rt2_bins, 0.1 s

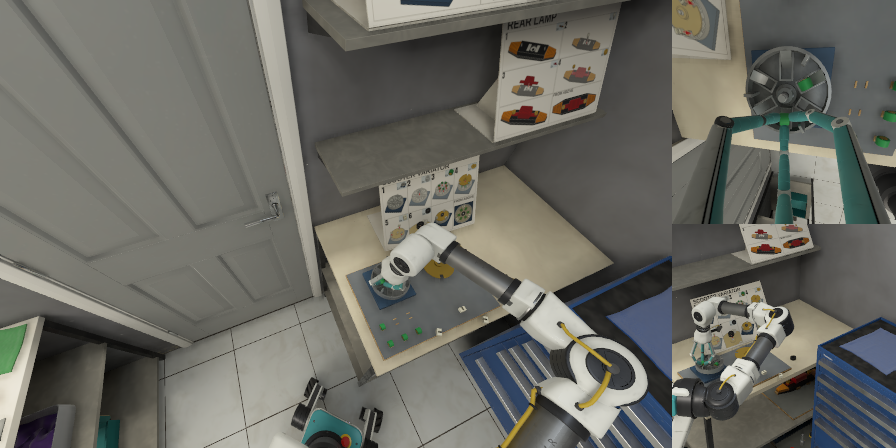R 565 16 87, 14 15 -98, -96 -24 -18, 12, tips 0 -12 199, 12 7 199, -9 6 199. Base. Camera 185 23 919, 53 23 -82, 39 -92 0

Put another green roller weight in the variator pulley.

0 129 128 126 128 128 127 254 128 128 128 128 128 128 128 128 128 128 128 128
